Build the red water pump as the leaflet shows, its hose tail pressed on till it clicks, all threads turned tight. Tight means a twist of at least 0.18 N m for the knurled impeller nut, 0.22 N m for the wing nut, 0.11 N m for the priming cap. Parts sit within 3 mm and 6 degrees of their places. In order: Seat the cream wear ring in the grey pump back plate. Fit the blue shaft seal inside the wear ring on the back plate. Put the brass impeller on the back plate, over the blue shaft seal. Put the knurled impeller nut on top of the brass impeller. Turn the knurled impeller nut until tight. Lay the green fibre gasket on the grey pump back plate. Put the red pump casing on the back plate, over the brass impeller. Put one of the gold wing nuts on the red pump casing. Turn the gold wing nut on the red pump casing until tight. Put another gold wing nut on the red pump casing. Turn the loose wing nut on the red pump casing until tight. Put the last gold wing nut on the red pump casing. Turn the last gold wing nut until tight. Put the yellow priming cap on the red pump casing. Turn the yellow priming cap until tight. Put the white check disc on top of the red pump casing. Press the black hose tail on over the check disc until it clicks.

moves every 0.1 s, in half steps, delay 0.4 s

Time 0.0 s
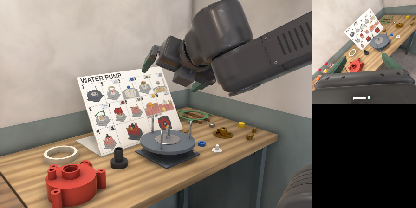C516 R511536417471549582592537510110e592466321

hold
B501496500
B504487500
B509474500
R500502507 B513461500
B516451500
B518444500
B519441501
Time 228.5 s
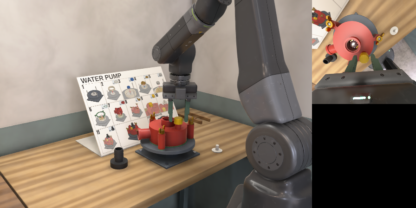C516 R523589495500600500599500513041e549468431

R499498498500502500460
hold
hold
hold
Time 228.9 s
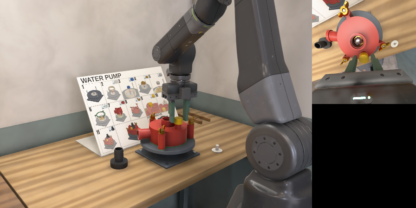C516 R524589495500600500591500542041e549468431

hold
hold
R500500497500506500500
R500500497500546500500
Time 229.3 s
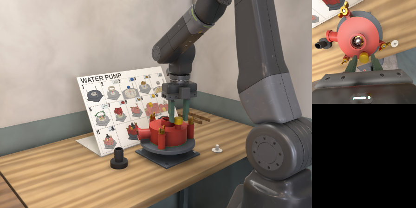C516 R523589495500600500591500542033e549468431

R500500497500590500500
R500500497500610500500
R500500497500612500500
R500500497500614500500
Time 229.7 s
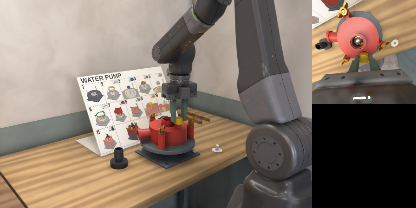C516 R523589495500600500593500536028e549468431

R500500497500614500500
R500500497500614500500
R500500497500614500500
R499500498500614500500
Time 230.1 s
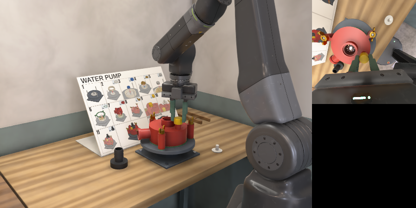C516 R523589495500600500591500459028e549468431

R499500498500614500500
R499500498500614500500
R499500498500614500500
R500500500500614500500
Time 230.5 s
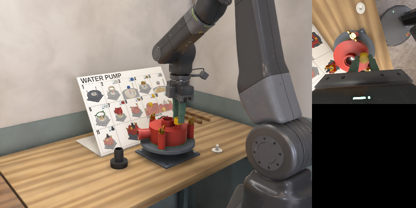C516 R524589495500600500530500405028e549468431

R500500500500614500500
R500500500500614500500
R500500500500614500500
R500500500500614500500
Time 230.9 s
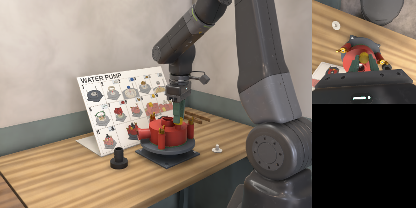C516 R523589494500600500449500414028e549468431

R500500500500614500500
R500500500500616500500
R500500500500616500500
R500500500500614500500
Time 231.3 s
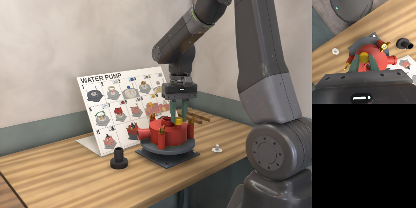C516 R523589494500600500402500481027e549468431

R502500499500614500500
R502500499500614500500
R502500499500614500500
R502500499500614500500
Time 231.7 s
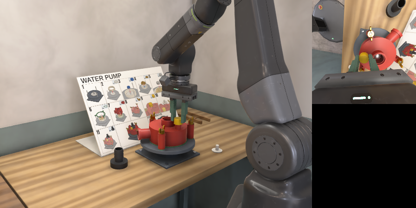C516 R523589494500600500421500561027e549468431

R502500499500610500500
R502500499500592500500
R499500498500568500500
R500500500500540500500
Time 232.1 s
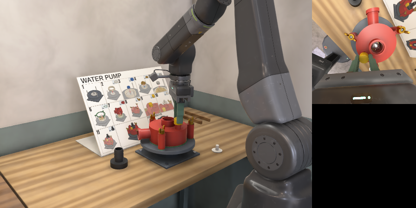C516 R523589495500600500493500600027e549468431

hold
hold
R502500499500504500514
hold
